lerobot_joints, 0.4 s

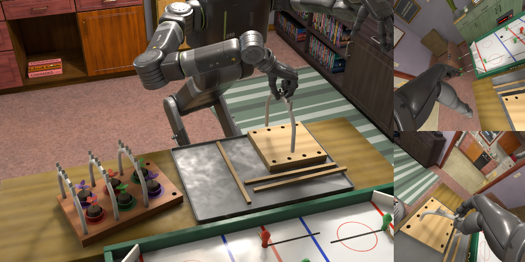R joints 84 45 -68 102 104 -70 -25, 460 -100 236, 2 6 -100, 18 98 7, 8, tips 15 34 125, 23 57 126, 6 58 125, -10 41 57, -22 41 52. L joints 100 10 -48 66 47 -107 38, 599 80 426, -1 0 -100, -100 0 1, 96, tips 15 12 123, 21 -106 124, 4 -106 125, -13 -107 122, -28 -104 102. Torso joints 285. Base. Camera 1406 -931 979, -71 40 -58, 50 87 -2
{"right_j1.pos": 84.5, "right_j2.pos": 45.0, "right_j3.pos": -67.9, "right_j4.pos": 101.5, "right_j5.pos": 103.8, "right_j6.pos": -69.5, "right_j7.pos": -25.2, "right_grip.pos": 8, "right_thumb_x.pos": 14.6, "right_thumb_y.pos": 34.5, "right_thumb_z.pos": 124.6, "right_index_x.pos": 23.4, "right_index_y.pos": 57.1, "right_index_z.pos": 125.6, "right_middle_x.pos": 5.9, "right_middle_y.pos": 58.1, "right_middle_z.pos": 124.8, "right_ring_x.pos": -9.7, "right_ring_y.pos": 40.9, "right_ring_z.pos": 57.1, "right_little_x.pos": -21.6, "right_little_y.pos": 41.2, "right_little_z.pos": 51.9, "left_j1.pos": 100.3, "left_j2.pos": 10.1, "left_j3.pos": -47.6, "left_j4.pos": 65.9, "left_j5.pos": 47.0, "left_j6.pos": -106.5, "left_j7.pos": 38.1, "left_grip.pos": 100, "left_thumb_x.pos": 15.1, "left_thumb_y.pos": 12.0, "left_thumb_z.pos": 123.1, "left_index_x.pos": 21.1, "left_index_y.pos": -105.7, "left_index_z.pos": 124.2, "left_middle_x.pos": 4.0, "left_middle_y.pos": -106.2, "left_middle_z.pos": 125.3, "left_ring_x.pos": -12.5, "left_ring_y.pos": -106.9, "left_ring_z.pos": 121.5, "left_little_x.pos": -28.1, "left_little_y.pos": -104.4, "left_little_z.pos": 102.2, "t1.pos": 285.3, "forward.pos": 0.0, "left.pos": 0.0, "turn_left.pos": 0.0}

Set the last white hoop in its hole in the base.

{"right_j1.pos": 81.6, "right_j2.pos": 58.3, "right_j3.pos": -64.7, "right_j4.pos": 100.3, "right_j5.pos": 113.9, "right_j6.pos": -76.3, "right_j7.pos": -42.0, "right_grip.pos": 0, "right_thumb_x.pos": 16.6, "right_thumb_y.pos": 46.5, "right_thumb_z.pos": 121.2, "right_index_x.pos": 22.1, "right_index_y.pos": 49.7, "right_index_z.pos": 123.0, "right_middle_x.pos": 5.7, "right_middle_y.pos": 53.7, "right_middle_z.pos": 122.8, "right_ring_x.pos": -10.2, "right_ring_y.pos": 43.3, "right_ring_z.pos": 55.7, "right_little_x.pos": -21.5, "right_little_y.pos": 41.9, "right_little_z.pos": 50.4, "left_j1.pos": 100.2, "left_j2.pos": 10.2, "left_j3.pos": -47.6, "left_j4.pos": 65.9, "left_j5.pos": 47.0, "left_j6.pos": -106.4, "left_j7.pos": 38.1, "left_grip.pos": 100, "left_thumb_x.pos": 15.1, "left_thumb_y.pos": 12.0, "left_thumb_z.pos": 123.1, "left_index_x.pos": 21.1, "left_index_y.pos": -105.7, "left_index_z.pos": 124.2, "left_middle_x.pos": 4.0, "left_middle_y.pos": -106.2, "left_middle_z.pos": 125.3, "left_ring_x.pos": -12.5, "left_ring_y.pos": -106.9, "left_ring_z.pos": 121.5, "left_little_x.pos": -28.1, "left_little_y.pos": -104.4, "left_little_z.pos": 102.2, "t1.pos": 286.0, "forward.pos": 0.1, "left.pos": 0.1, "turn_left.pos": 0.0}
